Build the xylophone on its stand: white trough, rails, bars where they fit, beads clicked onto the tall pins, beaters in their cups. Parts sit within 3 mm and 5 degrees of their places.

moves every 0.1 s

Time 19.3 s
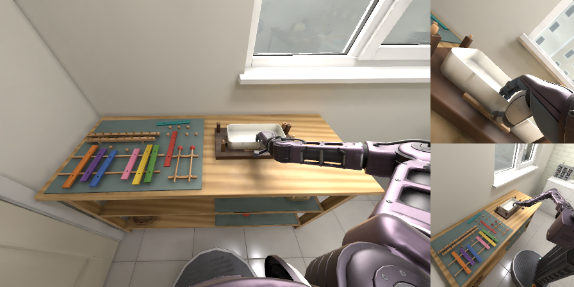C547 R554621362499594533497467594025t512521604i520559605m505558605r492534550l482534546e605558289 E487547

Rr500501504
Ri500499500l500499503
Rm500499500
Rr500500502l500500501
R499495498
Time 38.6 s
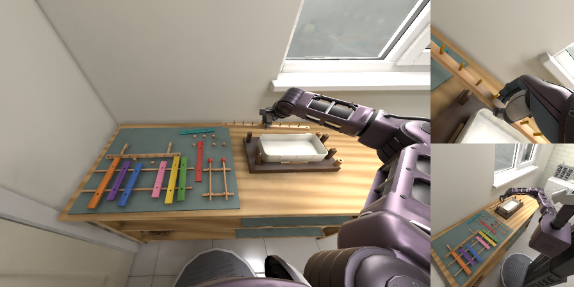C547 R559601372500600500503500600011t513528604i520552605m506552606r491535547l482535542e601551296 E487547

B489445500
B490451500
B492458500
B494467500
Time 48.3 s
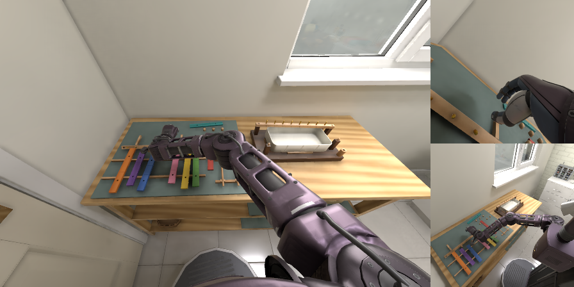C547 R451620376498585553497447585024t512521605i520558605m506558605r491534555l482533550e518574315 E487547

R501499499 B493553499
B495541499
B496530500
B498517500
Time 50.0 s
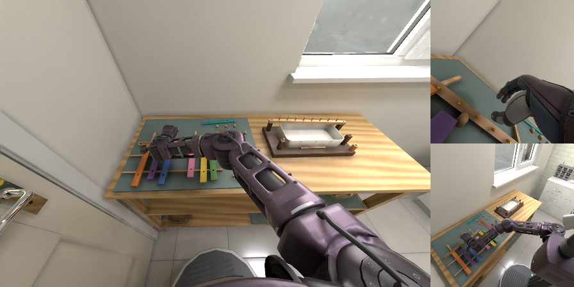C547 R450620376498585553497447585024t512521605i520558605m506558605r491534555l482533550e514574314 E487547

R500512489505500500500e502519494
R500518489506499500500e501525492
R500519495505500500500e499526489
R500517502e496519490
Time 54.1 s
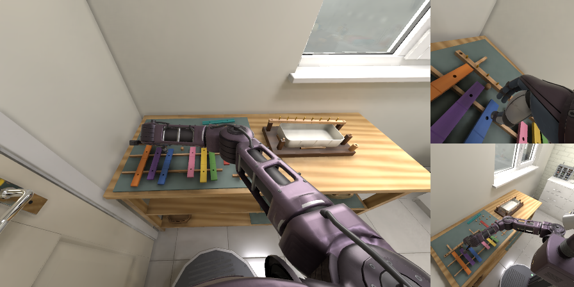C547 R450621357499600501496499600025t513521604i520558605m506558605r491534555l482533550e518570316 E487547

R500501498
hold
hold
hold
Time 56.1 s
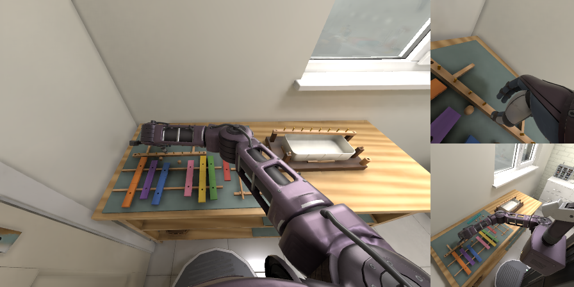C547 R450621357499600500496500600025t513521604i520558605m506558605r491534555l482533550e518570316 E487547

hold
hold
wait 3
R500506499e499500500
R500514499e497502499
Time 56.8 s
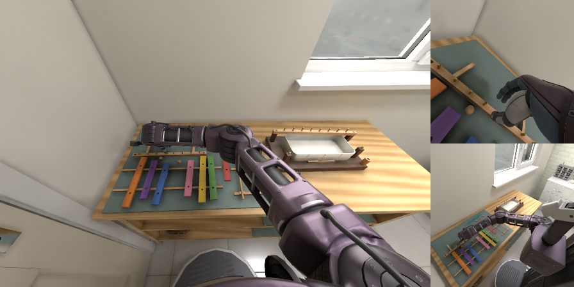C547 R450622357500600500496500600025t513521604i520558605m506558605r491534555l482533550e517570316 E487547

R500520499e497507497
R500522499
R500518499500500499500
R500512499
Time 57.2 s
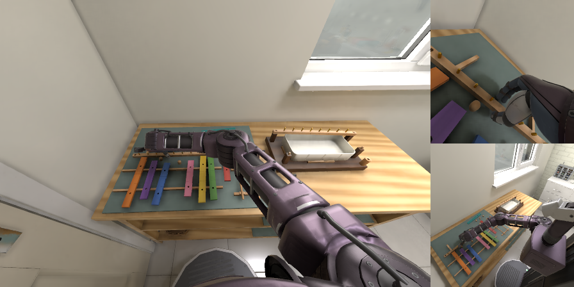C547 R450630357500600500496500600025t513521604i520558605m506558605r491534555l482533550e516574315 E487547

R500506499
hold
hold
hold
Rt500505500i500495500m500495500
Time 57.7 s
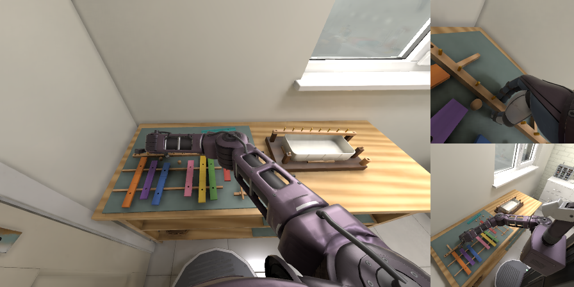C547 R450632357500600500496500600024t513521604i520558605m506558605r491534555l482533550e516575314 E487547

R500500499
Ri500495500m500495500
Rt499504500i500495500m500495500
Rt499504500i500495500m500495500
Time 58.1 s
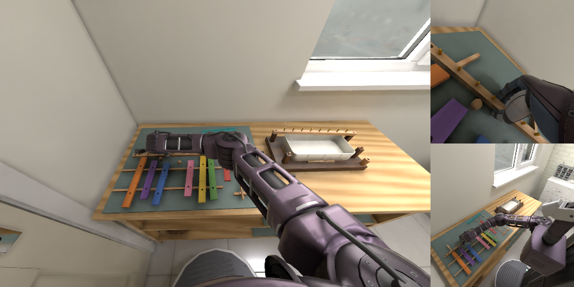C547 R450632357500600500496500600014t513525605i520552606m506552606r491534555l482533550e516575314 E487547

Rt499500500i500499500m500499500
Rt501506498i499498499m499498499r500500499
R500499499t501511496i499496498m499496497r500500497l500500498
R500493499t502514495i499494498m499494497l501500498
R500485499e503489504
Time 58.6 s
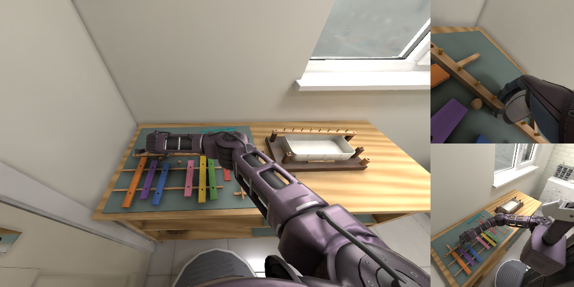C547 R450631357500600500496500600012t513527604i520551605m505551605r491534553l482533548e516574315 E487547

R502477499i499493498r500500498l501501498e504478508
R508473498r500500498e510471511
R522472497r500500498l500500498e525466514
R536473496500499500500e538460515
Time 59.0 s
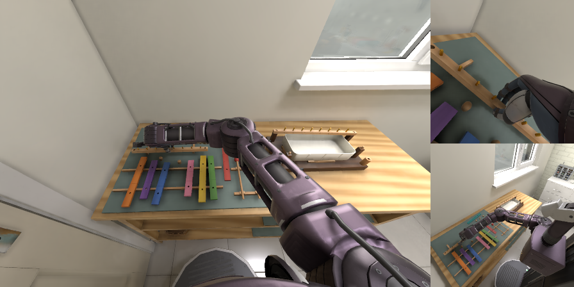C547 R454621357500600501496499600011t513527604i520551605m505551605r492534551l483533546e521564319 E487547

R548476495t501512497m500494498r500500498l500500498e546453514
R553479494
R556482493499500500500e550458503
R556483493499499500500r500501498l500501499e550466499
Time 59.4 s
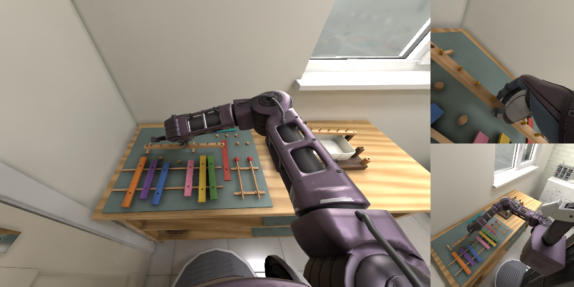C547 R473613355500600501495499600012t513527604i520551605m505551605r492534549l482533544e539548322 E487547

R557484493e553474495
R557486493e558484491
R557487494
R557487494500499499500r500501499l500501499
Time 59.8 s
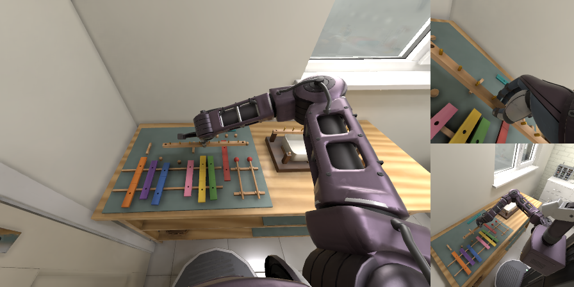C547 R496608353499600500494499600012t513527604i520551605m505551605r492535548l482534544e561540319 E487547

R557487493
R557488493e555495474
R557489493499499500500e555499469
R556489494e553505465
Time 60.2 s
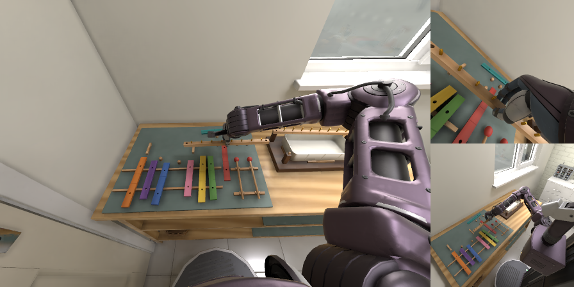C547 R518604350500600501493499600012t513527604i520551605m505551605r492536547l482535543e583539309 E487547

R557491494500499500500e552508460
R557492494500499499500
R557492493500499499500
R556493493
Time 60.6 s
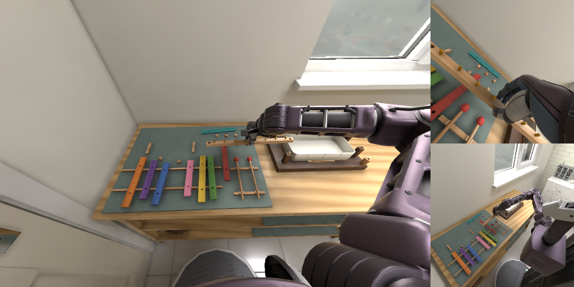C547 R541600348500600500492500600012t513527604i520551605m505551605r492536547l482535543e602542293 E487547

R553495494500499500500
R550497495
R541500495
R532502496
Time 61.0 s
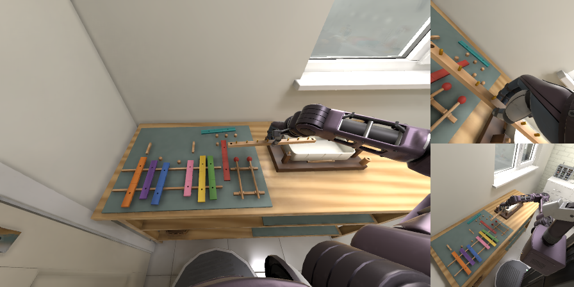C547 R560599346499600500491500600012t513527604i520551605m505551605r492536547l482535543e612549276 E487547

R520504498500500499500
R512505499
R504504499
hold
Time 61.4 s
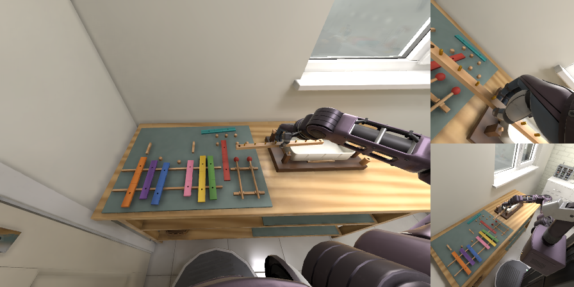C547 R567601345500600500490500600012t513527604i520551605m505551605r492536547l482535543e614552272 E487547

hold
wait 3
R498499500
Rt500512496
hold
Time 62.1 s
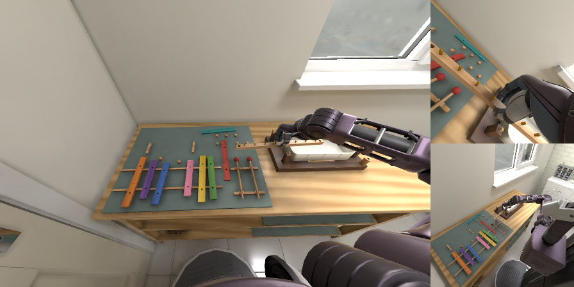C547 R566601346500600500491500600012t513527604i520551605m505551605r492536547l482535543e614552272 E487547

R499500500
hold
hold
B499497500
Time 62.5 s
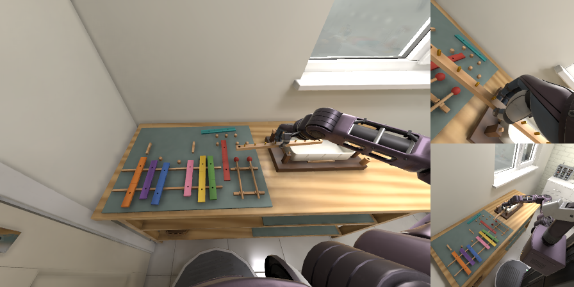C547 R566601346500600500491500600011t512527604i520551605m505551605r492536547l482535543e614552272 E487547

B498489500
B496477500
B494466500
B491456500
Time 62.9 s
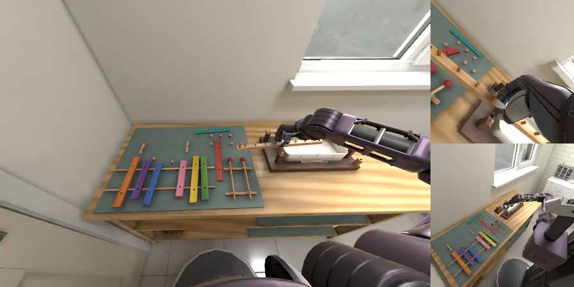C547 R567601346500600500491500600011t512527604i520551605m505551605r492536547l482535543e613552272 E487547

B490449500
B489444500
B489443500
B490444500
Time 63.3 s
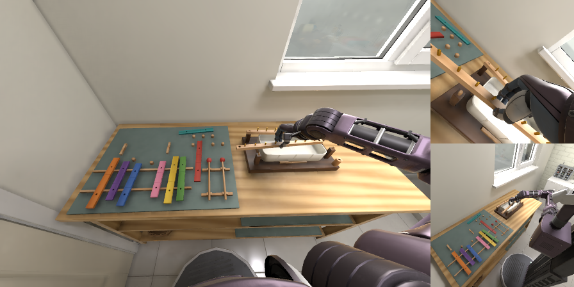C547 R566601346500600500491500600011t512527604i520551605m505551605r492536547l482535543e611552272 E487547

B491448500
B492455500
B493465500
B495476500
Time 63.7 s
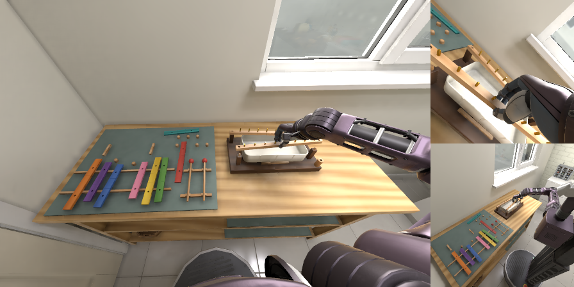C547 R566601346500600500490500600011t512527604i520551605m505551605r492536547l482535543e612552272 E487547

B498488500
hold
hold
hold
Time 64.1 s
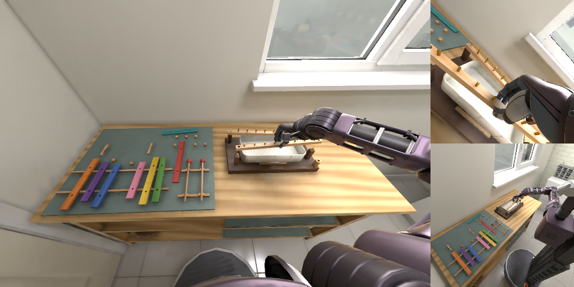C547 R566601346500600500490500600011t512527604i520551605m505551605r492536547l482535543e615551272 E487547

hold
hold
Rt502513496i498493497
hold
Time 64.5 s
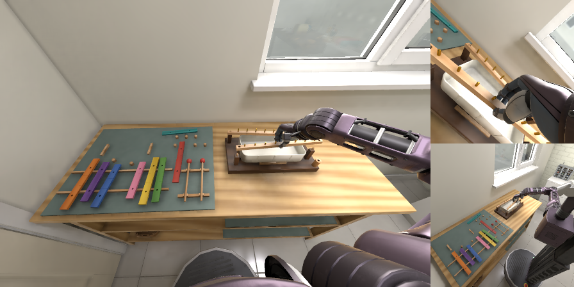C547 R566601346500600500491500600011t512527604i520551605m505551605r492536547l482535543e614552272 E487547

hold
hold
R499497499
R499496499
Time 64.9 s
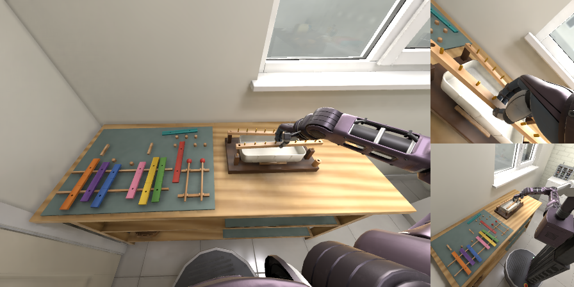C547 R566601346500600500491500600011t513527604i519551605m505551605r492536547l482535543e614552272 E487547

R499503499
R499512499
R499515499
R499511499
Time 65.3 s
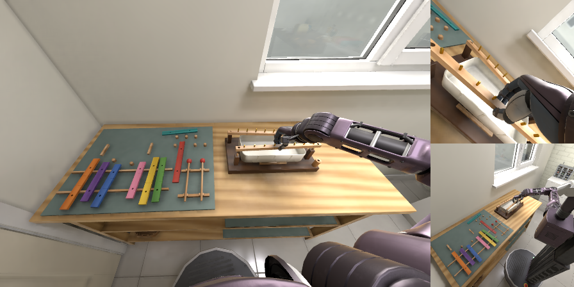C547 R566605345500600500490500600011t513527604i519551605m505551605r492536547l482535543e614552272 E487547

R499505499
hold
hold
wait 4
R498504500500499499500
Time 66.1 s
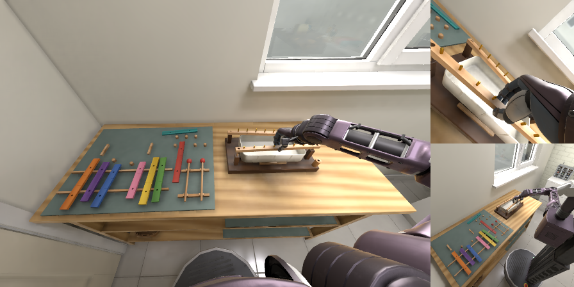C547 R566606345500600500490500600011t513527604i519551605m505551605r492536547l482535543e614552272 E487547

R497508500500498498500
R497510500500498498500
R498508500
R499505500
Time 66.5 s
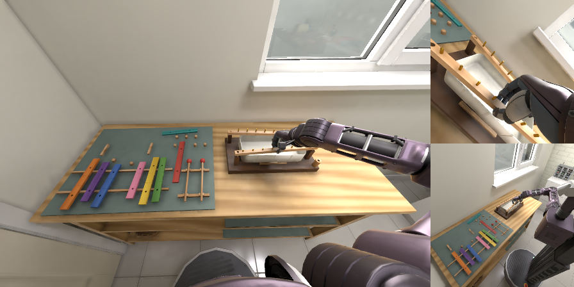C547 R566610345502600500488500599011t513527604i519551605m505551605r492536547l482535543e614552274 E487547

hold
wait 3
Rt500513496i499493498m500494497
hold
hold
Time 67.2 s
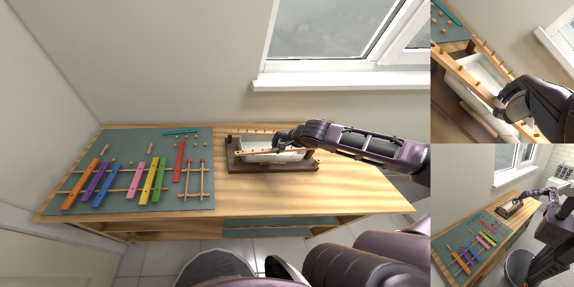C547 R566610345502600500488500599011t512527604i519551605m505551605r492536547l482535543e614552274 E487547

R499502499
R499504499
R499505500
R499503500
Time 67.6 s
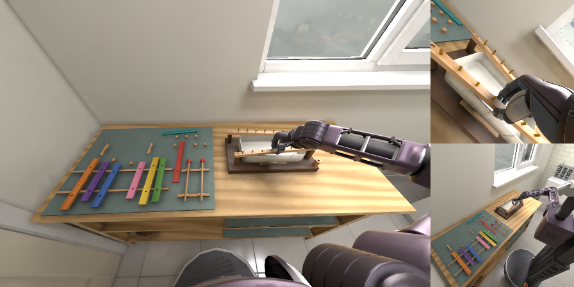C547 R566611345502600500488500599011t512527604i519551605m505551605r492536547l482535543e614552274 E487547

hold
R499501499
hold
hold
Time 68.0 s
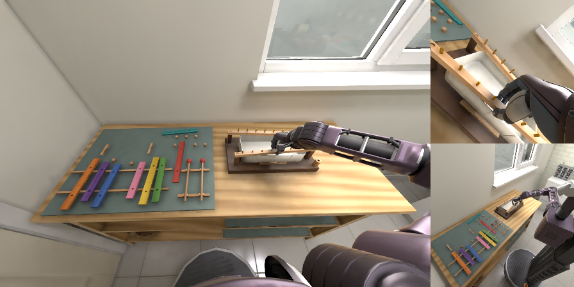C547 R566612345502600500488500599013t512526604i520551605m505551605r492536547l482535543e613552274 E487547

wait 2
Rt501510497i500495499m500495498
Rt500503499i500498499m500498499
Rt500499500i500501500m500501500
Rt500497500i499503500m500503500
Rt500495500i499505500m500505500
Rt500490500i500510500m500510500r500500503l501498502
Rt500492500i501508500r500499503l501497503
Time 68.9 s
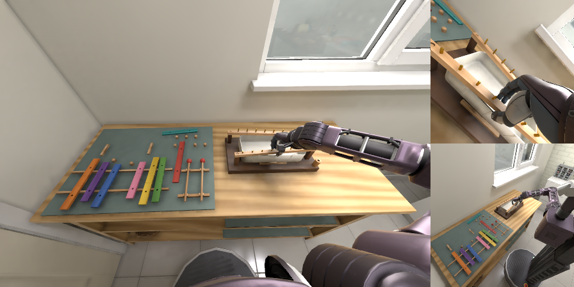C547 R566612345502600500488500599027t512519604i519559605m505559605r492536549l482534544e614552274 E487547

Rt500495500r500498506l500499504
Rr500499503l500499503
Rr500500503
Rr500500502l500500501
Rl500500501
R499498500r500500502l500500501
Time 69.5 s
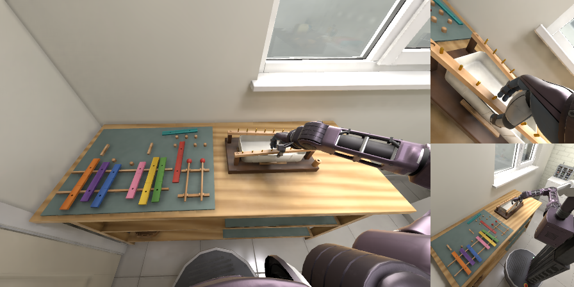C547 R566612345502600500488500599034t512516604i520562605m505562605r492534554l482533548e613552274 E487547

R499492500l501500501
R497486499500499499500r500500501l501500501
R486483497500496500500l500500501
R472484496500492500500l500500501
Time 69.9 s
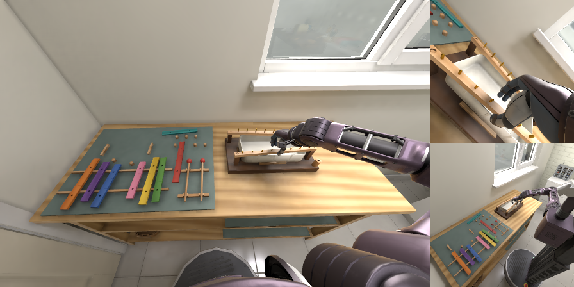C547 R564608345502600500487500599034t512516604i520562605m505562605r492534555l482533549e613552274 E487547

R456487494500487500500l500500501
R445492492499484500500
R440496491499482500500e482485533
R439498491500482500500e477484536
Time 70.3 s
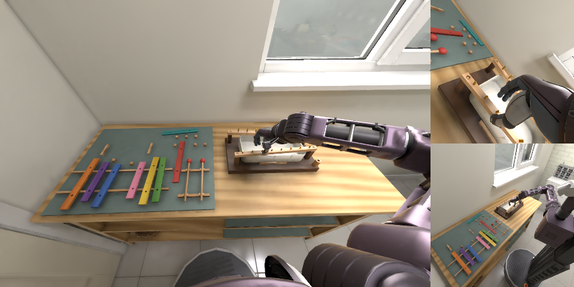C547 R545604342502600500467501594034t512516604i520562605m505562605r492534555l482533550e608548285 E487547

R439499491500482501500e474485536
R438500490500482501500e469488537
R439501490500481501500
R439502490500481500500
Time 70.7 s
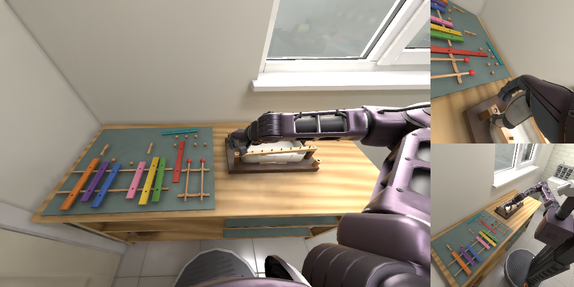C547 R521604339502600501445500583034t512516604i520562605m505562605r492534555l482533550e596542300 E487547

R439503490500482500500
R439504490499482501500e454496532
R439504490499482501500e454495528
R439504491500482501500e451497525
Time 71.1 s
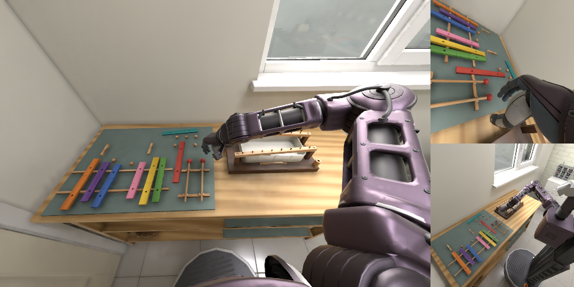C547 R498606335502600500426501567034t512516604i520562605m505562605r492534555l482533550e578540312 E487547

R440505490500482501500e451499521
R440505490500482501500
R440506491500482501500
R440506491501482501500
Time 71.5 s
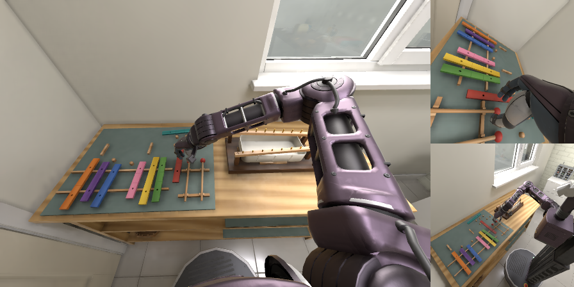C547 R474608332501600500412501547034t512516604i520562605m505562605r492534555l482533550e558540320 E487547

R440507491501482501500
R440507491500482501500e444504503
R440508491500482501500
R441509491500482501500
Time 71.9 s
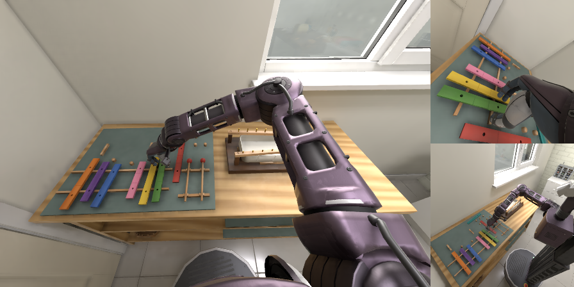C547 R451611328501600500403501524034t512516604i520562605m505562605r492534555l482533550e536542322 E487547

R444510491501483501500
R448511492501484501500
R457511494501487500500
R466511495500490500500e470531488
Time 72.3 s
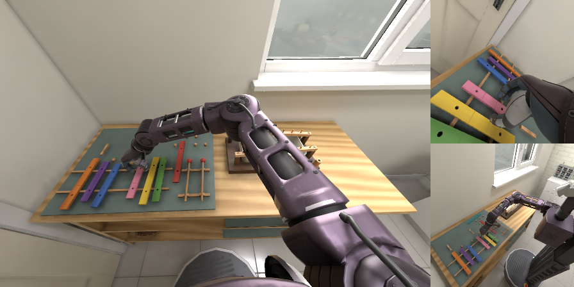C547 R431615325501600500400501502034t512516604i520562605m505562605r492534555l482533550e517553318 E487547

R479510497500494501500e480526492
R489509499500497501500e491519494
R496506500e495510498
Re499503499
